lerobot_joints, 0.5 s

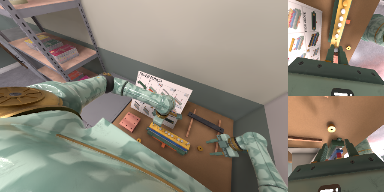R joints 27 22 -24 55 92 -109 -84, 399 -251 111, -25 43 -87, -87 -50 0, 55. L joints 55 29 -89 108 87 -102 23, 330 87 221, 0 0 -100, -100 -1 0, 14. Torso joints 618. Base. Camera 77 40 788, 53 33 -78, 53 -85 0
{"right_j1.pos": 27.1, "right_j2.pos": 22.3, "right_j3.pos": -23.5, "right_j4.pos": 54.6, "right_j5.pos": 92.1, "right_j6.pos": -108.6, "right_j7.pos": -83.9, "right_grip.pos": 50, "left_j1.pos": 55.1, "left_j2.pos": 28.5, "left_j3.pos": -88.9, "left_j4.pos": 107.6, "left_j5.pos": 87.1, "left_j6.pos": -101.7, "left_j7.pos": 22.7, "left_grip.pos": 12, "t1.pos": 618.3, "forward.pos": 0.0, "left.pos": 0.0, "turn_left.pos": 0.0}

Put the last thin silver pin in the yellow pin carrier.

{"right_j1.pos": 27.1, "right_j2.pos": 22.3, "right_j3.pos": -23.5, "right_j4.pos": 54.6, "right_j5.pos": 92.1, "right_j6.pos": -108.7, "right_j7.pos": -83.9, "right_grip.pos": 50, "left_j1.pos": 53.3, "left_j2.pos": 28.7, "left_j3.pos": -88.8, "left_j4.pos": 106.2, "left_j5.pos": 84.3, "left_j6.pos": -99.5, "left_j7.pos": 20.6, "left_grip.pos": 8, "t1.pos": 618.3, "forward.pos": 0.0, "left.pos": 0.0, "turn_left.pos": 0.0}
